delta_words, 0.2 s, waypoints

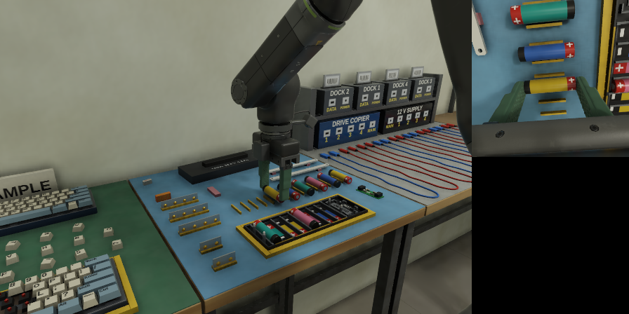R 79 309 647, 0 100 0, 49 0 -87, 64. Base. Camera 337, -1 34 94, 100 2 0

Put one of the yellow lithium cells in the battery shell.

R up 20 near 9 close 6 B500500500
